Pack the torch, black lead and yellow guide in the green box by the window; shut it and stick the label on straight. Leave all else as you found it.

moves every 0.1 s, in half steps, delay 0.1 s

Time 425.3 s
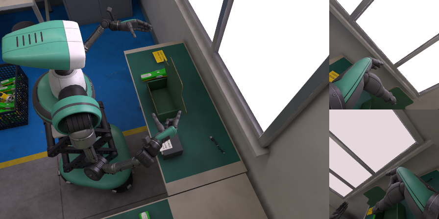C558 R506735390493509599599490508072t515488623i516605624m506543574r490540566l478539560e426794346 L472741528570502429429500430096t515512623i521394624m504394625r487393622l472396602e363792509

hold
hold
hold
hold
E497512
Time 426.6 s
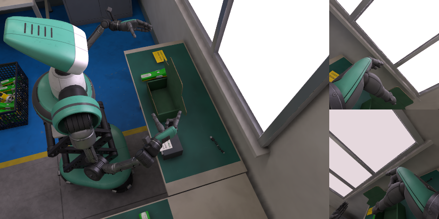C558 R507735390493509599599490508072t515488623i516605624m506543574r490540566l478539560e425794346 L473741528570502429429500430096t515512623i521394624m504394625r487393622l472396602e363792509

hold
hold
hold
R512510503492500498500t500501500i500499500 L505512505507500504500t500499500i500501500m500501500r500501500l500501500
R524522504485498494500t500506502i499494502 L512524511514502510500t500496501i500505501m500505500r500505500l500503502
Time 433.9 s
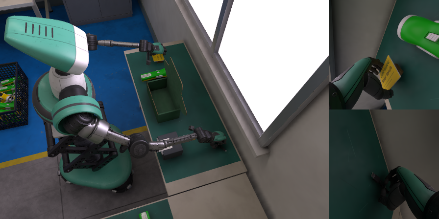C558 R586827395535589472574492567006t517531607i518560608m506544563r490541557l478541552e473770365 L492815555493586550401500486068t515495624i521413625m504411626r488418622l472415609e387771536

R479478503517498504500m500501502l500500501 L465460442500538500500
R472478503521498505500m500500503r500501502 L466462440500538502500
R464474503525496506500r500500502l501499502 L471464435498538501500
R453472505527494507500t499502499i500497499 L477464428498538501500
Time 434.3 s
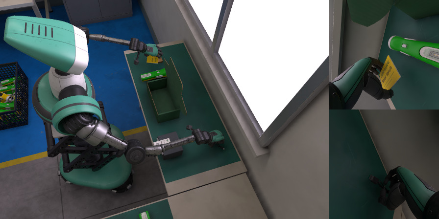C558 R580822397532594486573484566007t517531607i519560608m506544566r490542558l478541553e469773357 L486807542507586550401500514068t515495624i521413625m504411626r488418622l472415609e377763542

R445470505527492509500t499503498i500496498r500500499l501500500 L483468421498538501500
R439470505527492509500m500500499 L491470413498538500500
R432470508527492509500t500504497i501495497m500500498r500501498l500501498 L496474408498538500500
R428470509527492509500i501494497r500501498 L499474405498538500500
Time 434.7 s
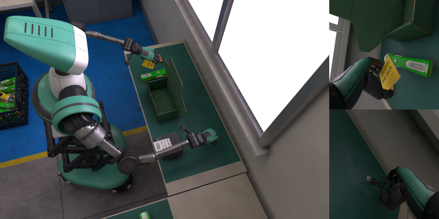C558 R569816398528596504571477567006t517531607i518560608m506544565r490542558l479541553e463776349 L484801527519586547407500537068t515495624i521413625m504411626r488418622l472415609e375760544

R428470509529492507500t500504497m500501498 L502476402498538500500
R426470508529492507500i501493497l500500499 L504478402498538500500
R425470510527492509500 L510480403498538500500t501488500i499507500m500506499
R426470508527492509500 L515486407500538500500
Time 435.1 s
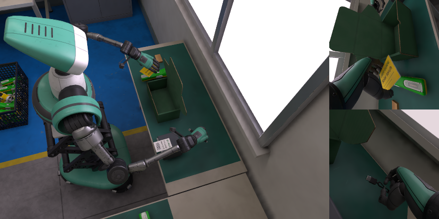C558 R551809401522594526568466565006t517532607i518561608m506545563r490543556l478542551e450779336 L486796503532587538423500564068t515495624i521413625m504411626r488418622l472415609e380762543

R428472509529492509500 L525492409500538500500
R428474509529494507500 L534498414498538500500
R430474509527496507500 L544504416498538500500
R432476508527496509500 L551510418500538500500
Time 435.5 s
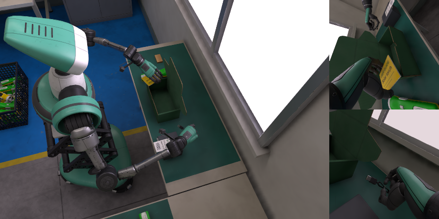C558 R537804403516589543567458561006t517532607i518561608m506545563r490543556l478542551e441780331 L491795487540587529441500580062t516492625i520415625m504413625r488418622l472415609e389767539

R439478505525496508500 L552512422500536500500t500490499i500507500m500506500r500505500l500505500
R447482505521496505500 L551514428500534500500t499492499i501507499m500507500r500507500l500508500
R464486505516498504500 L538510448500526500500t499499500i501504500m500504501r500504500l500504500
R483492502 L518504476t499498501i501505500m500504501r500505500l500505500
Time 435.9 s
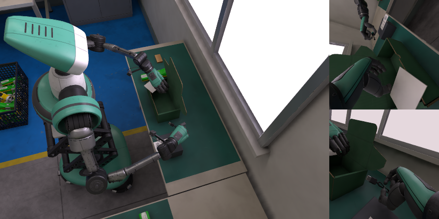C558 R524799405511581558568451555006t517532607i518561608m506545563r490543556l478542551e429782328 L503798470546587518464500593040t516478624i521425625m504422625r488423622l472422609e406770530

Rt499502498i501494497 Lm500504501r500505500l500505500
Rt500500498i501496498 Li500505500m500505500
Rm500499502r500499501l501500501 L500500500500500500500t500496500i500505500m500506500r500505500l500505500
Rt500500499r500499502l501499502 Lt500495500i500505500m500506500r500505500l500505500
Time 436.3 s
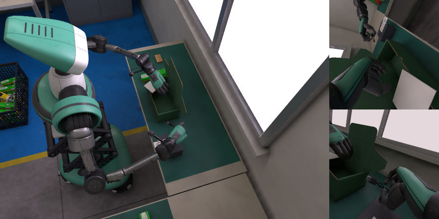C558 R524798405511580559568451555007t517531606i518560608m506545563r490543556l478542551e428782328 L504798469547587517465500594034t515477625i521430625m504427626r488428622l472427609e407770529

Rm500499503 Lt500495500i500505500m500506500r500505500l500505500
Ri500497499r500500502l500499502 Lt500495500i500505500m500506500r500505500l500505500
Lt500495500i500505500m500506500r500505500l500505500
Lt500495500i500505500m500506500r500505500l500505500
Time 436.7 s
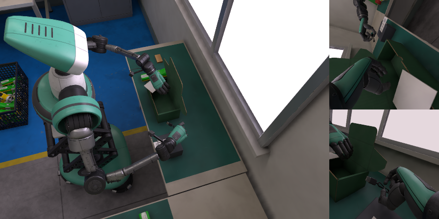C558 R524798405511580558568451555007t517530606i518560608m506544566r490542559l478540553e428782328 L504798469547587517466500594021t515471625i521436625m504434626r488435622l472433609e407770529

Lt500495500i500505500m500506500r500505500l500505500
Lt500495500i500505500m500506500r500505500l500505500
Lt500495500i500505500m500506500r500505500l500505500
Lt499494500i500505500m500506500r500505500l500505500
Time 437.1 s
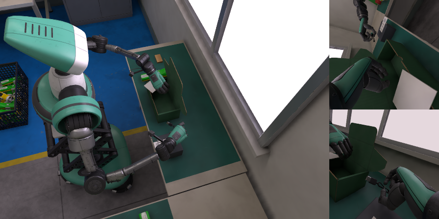C558 R524798405511580558568451555007t517530606i518560608m506544566r490542559l478540554e428782328 L504798469547587517466500594010t516466625i521441625m504441626r488440622l472438609e407770529

Lt499494500i500505500m500506500r500505500l500505500
Lt500498500i500502500m500501500r499500500l500502500
L497498503500496500500t500508500i500492500m500492500r500493500l500493500
L494494509500492500500t500514499i500486500m500487499r500491499l500487500
